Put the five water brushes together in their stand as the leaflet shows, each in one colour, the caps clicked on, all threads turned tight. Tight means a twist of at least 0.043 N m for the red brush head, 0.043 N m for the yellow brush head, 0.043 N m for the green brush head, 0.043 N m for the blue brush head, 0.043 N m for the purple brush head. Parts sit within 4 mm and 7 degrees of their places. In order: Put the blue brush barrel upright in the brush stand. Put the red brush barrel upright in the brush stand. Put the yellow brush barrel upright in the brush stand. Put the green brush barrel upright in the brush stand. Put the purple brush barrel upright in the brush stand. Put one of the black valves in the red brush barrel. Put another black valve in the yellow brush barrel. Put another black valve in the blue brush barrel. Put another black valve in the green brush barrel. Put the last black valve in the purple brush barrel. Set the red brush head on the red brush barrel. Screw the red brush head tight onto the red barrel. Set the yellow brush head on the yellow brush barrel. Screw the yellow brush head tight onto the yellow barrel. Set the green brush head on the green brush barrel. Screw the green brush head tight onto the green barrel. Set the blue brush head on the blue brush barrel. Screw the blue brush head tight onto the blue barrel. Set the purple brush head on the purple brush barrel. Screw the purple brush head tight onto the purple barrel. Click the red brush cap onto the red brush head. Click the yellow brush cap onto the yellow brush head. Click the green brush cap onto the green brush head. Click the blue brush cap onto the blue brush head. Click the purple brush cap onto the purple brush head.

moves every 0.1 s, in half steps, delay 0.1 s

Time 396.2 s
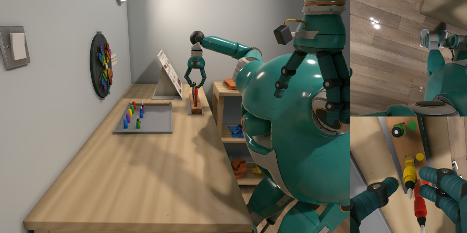C520 R528576570498600501599502487023t500480645i512520647m488520646e601540574 L562534358500600500475500597126t500575645i512426647m488426647e599513305

R499500498498392501500e506494498
R501500497498392501500
R502498499499394498500
R502500499499394498500e502490499
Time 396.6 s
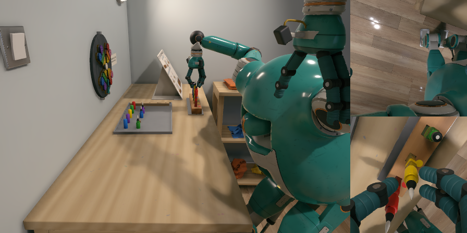C520 R528576570498600499578502562023t500480645i512520647m488520646e600541574 L562534358500600500474500597126t500575645i512426647m488426647e599513305

R502500499497394499500
R504500499497394499500e498502501
R502500499498392501500e499488498
R503500501500392500500
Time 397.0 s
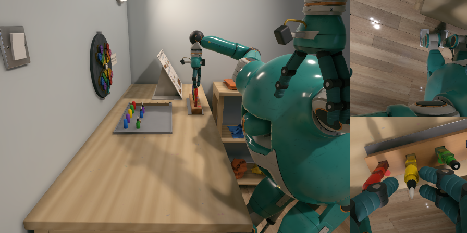C520 R529576570500600498511502599023t500480645i512520647m488520646e600541574 L562534358500600500474500597126t500575645i512426647m488426647e599513305

R503498501499394498500e492504503
R501500502497394499500e498498501
R501500502497392499500e504488499
R503506501497392499500
